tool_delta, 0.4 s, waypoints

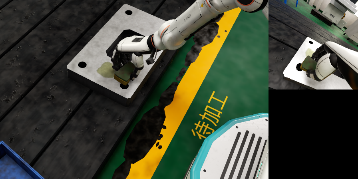R 67 1020 863, -9 99 -8, -85 -3 53, 44, tips 23 28 177, 29 94 178, 5 92 178, -18 88 173, -39 89 155. Camera 1164, 8 79 60, 99 -10 0

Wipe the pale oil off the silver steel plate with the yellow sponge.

R501514503500500500485t499508499i500497499m500498500r500498500l500500500
